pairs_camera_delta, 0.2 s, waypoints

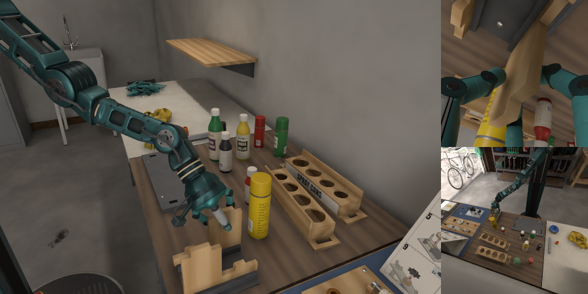R 7 180 731, 39 73 57, -39 -43 82, 29, tips 0 -19 154, 22 12 153, -22 12 153. Base. Camera 619, -1 -88 -47

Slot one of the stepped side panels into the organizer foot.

position x=+0 y=+0 z=+0 grip=-20 thumb thumb_x=+0 thumb_y=+17 thumb_z=-5 index index_x=-1 index_y=+0 index_z=+0 middle middle_x=+1 middle_y=+0 middle_z=+0
